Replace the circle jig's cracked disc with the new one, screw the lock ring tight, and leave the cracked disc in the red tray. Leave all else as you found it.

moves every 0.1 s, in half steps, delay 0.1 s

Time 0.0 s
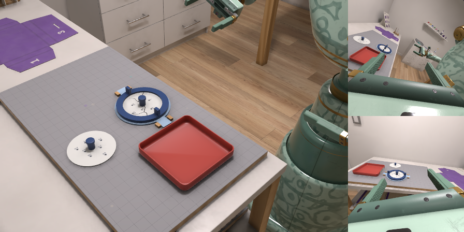C543 R519625497425507434437464568110e628594532 L570605379438507578572466561110e673592357

hold
R497502494499500496500
R489508486498502488492
R478518467496504476500
R465528449493506463489
R462530446492508457500
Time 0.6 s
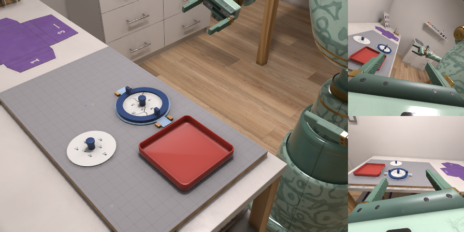C543 R515628490426517436433477571094e623594538 L570605379438507578572466561110e673592357

R467526453493508461500
R472520458494508467500
R474518458492508467500e318434610
R473524454493512463490e309446567
R466532445494518452500e303464523
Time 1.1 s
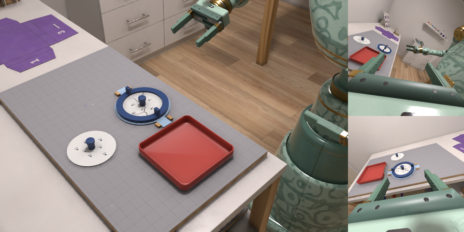C543 R508634479429535439435502576084e593585561 L570605379438507578572466561110e673592357

R462536436494522444491
R461536430495528438500
R462534425496534432491
R467528427496542430500
R471522430498546431490e421544409
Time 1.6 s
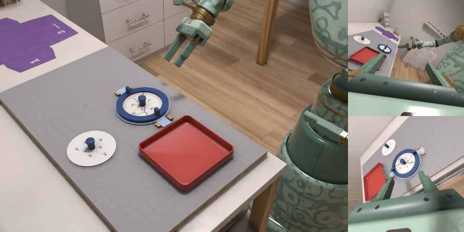C543 R498643461443567453467534588066e548582555 L570605379438507578572466561110e673592357

R475514431503550435500e443560398
R482508432505552438491
R484502436508554442500
R487500437512556445492
R489496441516556450500
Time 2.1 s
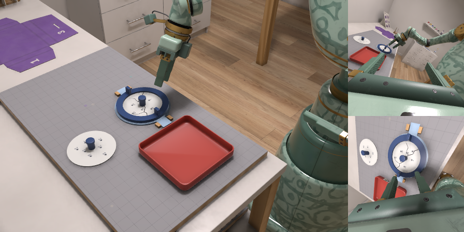C543 R491647442476595481538528588039e531598520 L570605379438507578572466561110e673592357

R492492445519554456496
R492494457518546466500
R494496469514536477500
R497500482510522486500
R499504492505510493500
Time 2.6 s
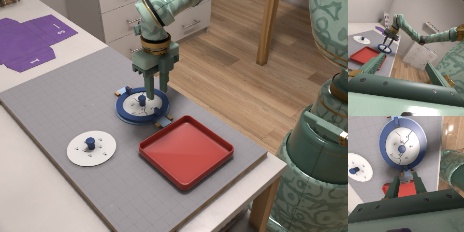C543 R489646432498600499572502569035e525597498 L570605378438507578572466561110e673592357

hold
hold
hold
hold
hold
R498516502
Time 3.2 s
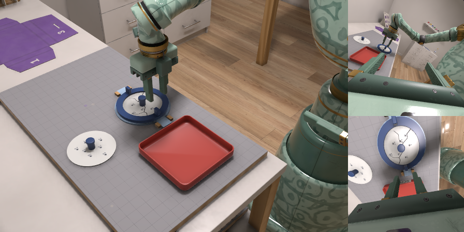C543 R489647431500600500574500568035e524597494 L570605379438507578572466561110e673592357

R497534505
R497554507
R497564507
R499554504
R498534502
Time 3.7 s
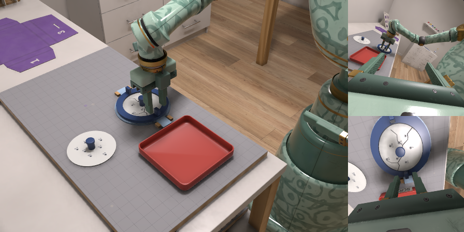C543 R488659433500600500574500568035e527599493 L570605379438507578572466561110e673592357

R500516502
hold
hold
R500498500500500500465
hold
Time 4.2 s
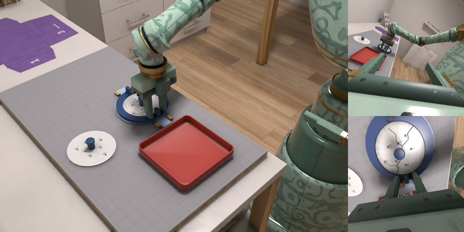C543 R488662433500600500574500568035e528600493 L570605379438507578572466561110e673592357

hold
R500500500
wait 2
R505500505500486500500e507506505
R510500510500470500500
R516500522500452500500
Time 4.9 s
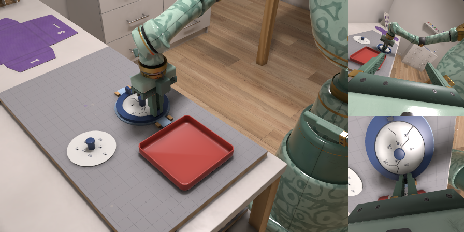C543 R488662433500600500572500570009e528601493 L570605379438507578572466561110e673592357

R522500531500434500500
R522498543500418500500
R517498552500408500500
R508500555498402502500
R500500555498402502500
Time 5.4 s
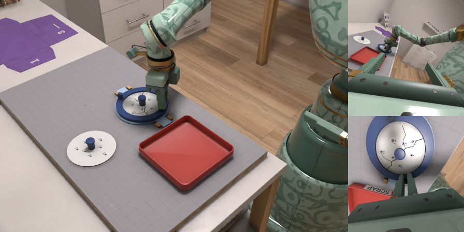C543 R493662443500600500509500600009e527599508 L570605379438507578572466560110e673592357

R489500553500404500500
R481500550500406500500
R472500546500406502500e493482528
R464500539500408502500e493486518
R465500531500418502500e491488508
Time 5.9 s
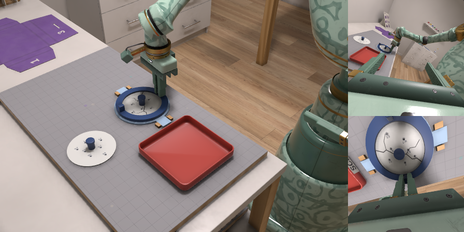C543 R490662454500600500435500576009e525594516 L570605378438507578572466561110e673592357

R467500522500432502500
R474500513500450500500
R481500507500466500500
R491500504498484500500
hold
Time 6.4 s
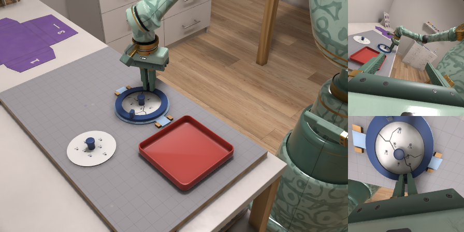C543 R482662459500600501404500529009e523592516 L570605378438507578572466561110e673592357

hold
R500500500500502500520
hold
R500500500
hold
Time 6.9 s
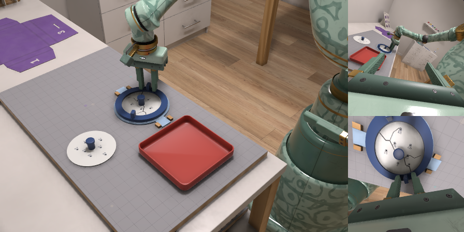C543 R482662460500600500404500527029e523592516 L570605379438507578572466560110e673592357

R500498500498506500500
R500496500500536500500
R500494502500570500500
R502494500500596500500
R502494500502608498500
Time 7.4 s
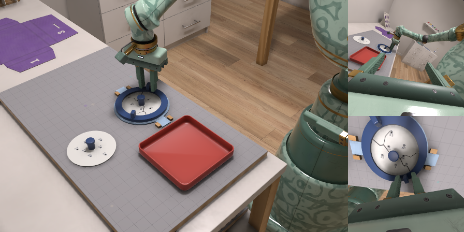C543 R481661460500600500419500559029e523591517 L570605379438507578572466560110e673592357

R502496500502612498500e507510495
R500498500500614500500
R502500502500614500500
R500498500502614498500
R500500500502614498500
